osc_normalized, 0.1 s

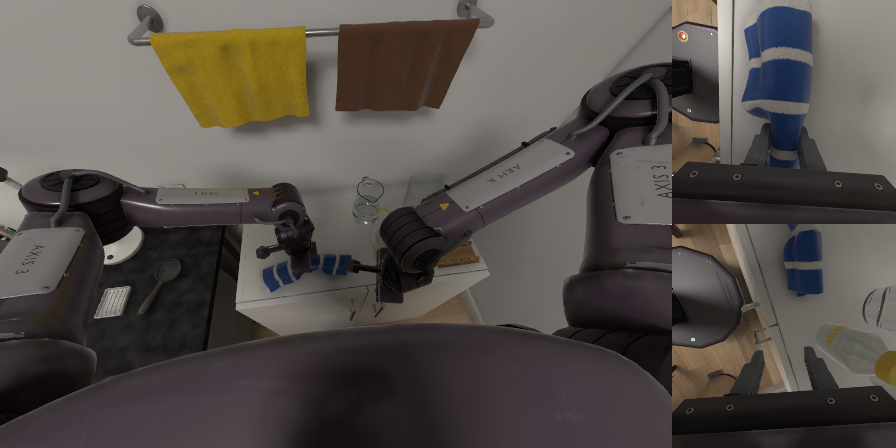R 302 -140 484, 26 0 -97, 95 -18 25, 48. L 398 58 402, 4 1 -100, 100 7 4, 30. Base. Camera 125 -8 1040, 54 -6 -84, -11 -99 0

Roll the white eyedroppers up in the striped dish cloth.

[0.000, 0.000, 0.000, 0.000, 0.000, 0.000, 0.12, 0.081, 0.010, 0.022, 0.001, -0.052, -0.006, 0.49, 0.000, 0.000, 0.000]
